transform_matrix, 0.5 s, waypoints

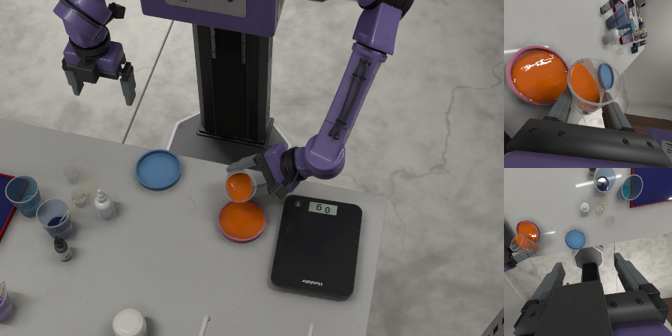R 533 -80 300, 0 0 -100, 0 -100 0, 94. L 528 183 72, 10 -81 -58, -50 -55 67, 53. Camera 1302 386 1359, -53 -12 -84, -23 97 1
right matrix: 1.000 0.000 0.000 0.533 0.000 -1.000 0.000 -0.080 0.000 0.000 -1.000 0.300; gripper: 0.094
left matrix: 0.861 -0.500 0.095 0.528 -0.227 -0.545 -0.807 0.183 0.455 0.673 -0.583 0.072; gripper: 0.053

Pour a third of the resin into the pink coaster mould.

left matrix: 0.814 -0.560 0.152 0.529 -0.244 -0.568 -0.786 0.183 0.527 0.603 -0.599 0.071; gripper: 0.051
